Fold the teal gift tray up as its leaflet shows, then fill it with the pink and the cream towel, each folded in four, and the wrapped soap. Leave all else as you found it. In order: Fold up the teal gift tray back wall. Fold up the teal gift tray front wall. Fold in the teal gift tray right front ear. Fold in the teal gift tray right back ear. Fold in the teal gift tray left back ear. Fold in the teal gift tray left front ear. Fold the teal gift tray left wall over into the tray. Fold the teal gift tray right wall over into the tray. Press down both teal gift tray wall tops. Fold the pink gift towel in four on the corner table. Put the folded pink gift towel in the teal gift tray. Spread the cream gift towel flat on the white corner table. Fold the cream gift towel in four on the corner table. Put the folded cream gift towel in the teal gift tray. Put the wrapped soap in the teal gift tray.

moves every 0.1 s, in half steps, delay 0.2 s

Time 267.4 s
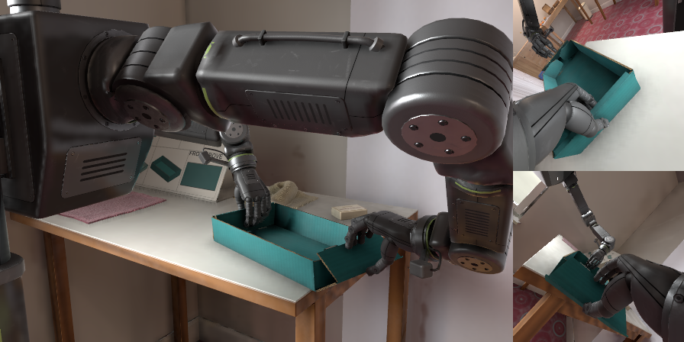C512 R541573428461577551453436561041t513509604i518561605m503565605r490561602l477562592e540506348 L493581494493599512452486587003t514469604i516453603m504454602r490456601l477450591e415520512

R491500509
Rt500506500i500499500
Rt500502500i500501500
Rt500501500m500501500
Rt500501500i500502500
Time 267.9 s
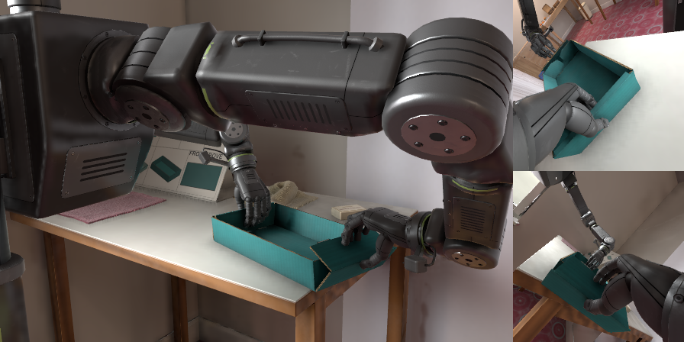C512 R540573429461577551453436561035t513515604i518560605m503564605r490559602l477561592e540506348 L493581494493599512452486587003t514469604i516453603m504454602r490456601l477450591e415520512

Rt500501500
Rt500501500
R496498502t500499500i500502501r500502500l500502500
R495496504499500498500i500504501m500502500r500506500l500505500
R491492509t500499500i500505500r500508500l500508500
R488490512497500497500i500504500l500506500
R485492515493500494500
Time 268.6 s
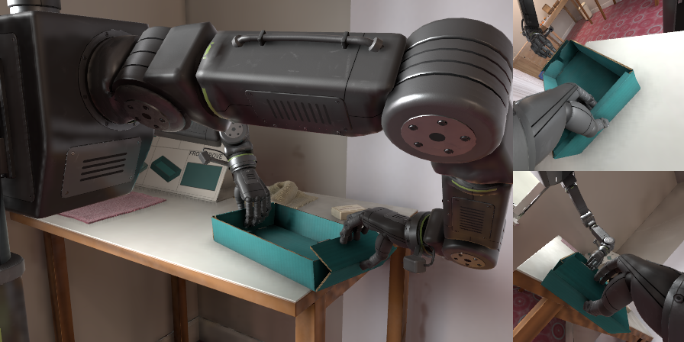C512 R540572430461577551453436561040t513512604i518563605m503565605r490561602l477563592e540506348 L493581494493599512452486587003t514469604i516453603m504454602r490456601l477450591e415520512

R486496517490500491500t500504500
R484498518487500490500i500499500
R484500518484500489500t501507500i500497500m500499500r500495500l500495500
R485502515484500488500t501515498i500493499m500497499r500494500l500494500
R489502514483500486500t502523496i500490498m500494499
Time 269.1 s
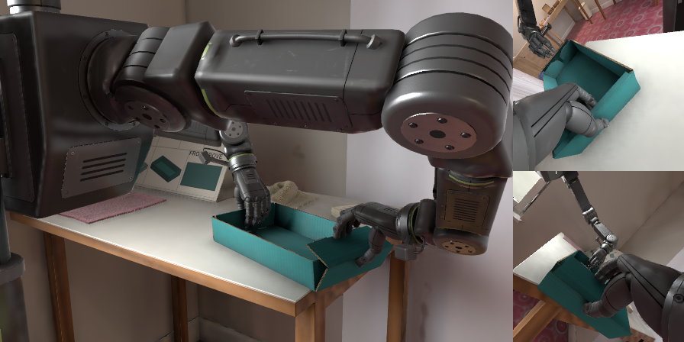C512 R538572432464581547451441564045t512509604i518567605m503567605r490567602l477569592e539505348 L493581494493599512452486587003t514469604i516453603m504454602r490456601l477450591e415520512

R491502510483500486500t502521496
R493502510483500486500t501511498i500497500m500498500
R492502508483500486500t501502499i500500501m500501500r500501500l500501500
R492504508483500486500t500494501i500504501m500503501r500503500l500503500
R493504505483500486500t500490502i500507501m500504501r500504500l500504500
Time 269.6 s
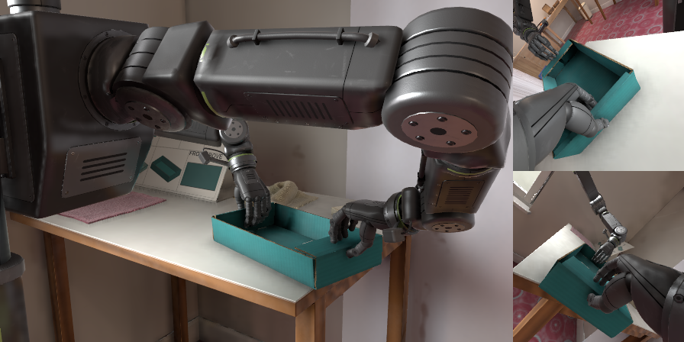C512 R536573434471589537446453570023t513524603i518559604m503561604r490561602l477563592e539504347 L493581494493599512452486587003t514469604i516453603m504454602r490456601l477450591e415520512

R495504504483500486500m500502501r500502500l500502500
R496504502483500486500t500493500i500504500r500501500l500501500
R497504503483500486500t500498500i500501500
R496506502483500486500t500501500i500499500
R495506504483500486500t500501500i499500500r500499500l500499500
